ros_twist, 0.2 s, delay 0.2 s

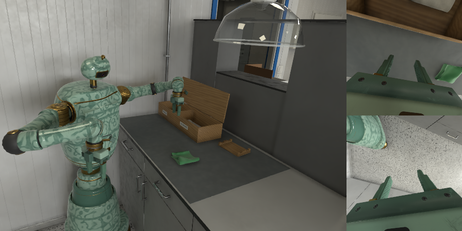R 424 -342 1040, -1 0 -100, 100 -1 -1, 68. L 378 461 1076, 0 0 -100, 85 -53 0, 56. Base. Camera 1119 -976 1644, -44 83 -34, 87 49 5

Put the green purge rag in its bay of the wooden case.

right_twist: {linear: {x: 0.000, y: 0.000, z: 0.000}, angular: {x: 0.00, y: 0.00, z: 0.00}}
right_gripper: {position: 0.068}
left_twist: {linear: {x: 0.139, y: -0.168, z: -0.032}, angular: {x: -0.03, y: 0.00, z: -0.04}}
left_gripper: {position: 0.056}
cmd_vel: {linear: {x: 0.000, y: 0.000}, angular: {z: 0.00}}
